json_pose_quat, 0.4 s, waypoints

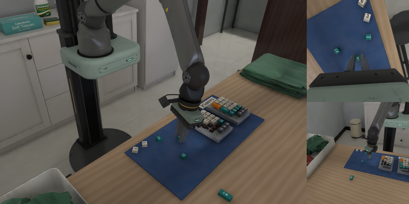R 614 -67 31, -4 -13 -99, -95 31 0, 16. Base. Camera 978 -572 596, -57 59 -57, 70 71 2
{"arm": {"position": [0.614, -0.067, 0.031], "rotation": [0.055, 0.585, -0.808, 0.040], "gripper": 0.016}, "base": [0.000, 0.000, 0.000]}

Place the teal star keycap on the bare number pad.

{"arm": {"position": [0.627, -0.037, 0.062], "rotation": [0.038, 0.746, -0.664, 0.032], "gripper": 0.007}}
